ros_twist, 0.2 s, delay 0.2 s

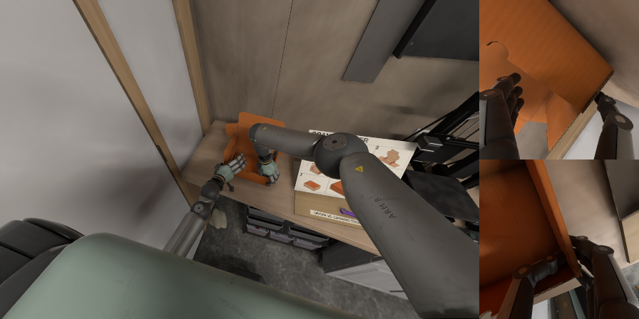R 588 0 42, 3 -20 -98, -35 -92 18, 1, tips 0 3 136, 23 16 147, 0 22 147, -23 7 143. L 608 195 89, 95 -7 -31, -11 85 -51, 116, tips 0 66 146, 23 -68 147, 0 -68 147, -23 -67 147. Base. Camera 124 21 718, 62 17 -76, 26 -97 0

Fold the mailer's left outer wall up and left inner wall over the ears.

right_twist: {linear: {x: 0.000, y: 0.000, z: 0.000}, angular: {x: 0.00, y: 0.00, z: 0.00}}
right_gripper: {position: 0.000}
right_thumb: {thumb_x: 0.000, thumb_y: 0.000, thumb_z: 0.000}
right_index: {index_x: 0.000, index_y: 0.000, index_z: 0.000}
right_middle: {middle_x: 0.000, middle_y: 0.000, middle_z: 0.000}
right_ring: {ring_x: 0.000, ring_y: 0.000, ring_z: 0.000}
left_twist: {linear: {x: 0.016, y: 0.091, z: -0.007}, angular: {x: -0.65, y: 0.06, z: 0.19}}
left_gripper: {position: 0.119}
left_thumb: {thumb_x: 0.000, thumb_y: 0.000, thumb_z: 0.000}
left_index: {index_x: 0.000, index_y: 0.000, index_z: 0.000}
left_middle: {middle_x: 0.000, middle_y: 0.000, middle_z: 0.000}
left_ring: {ring_x: 0.000, ring_y: 0.000, ring_z: 0.000}
cmd_vel: {linear: {x: 0.000, y: 0.000}, angular: {z: 0.00}}
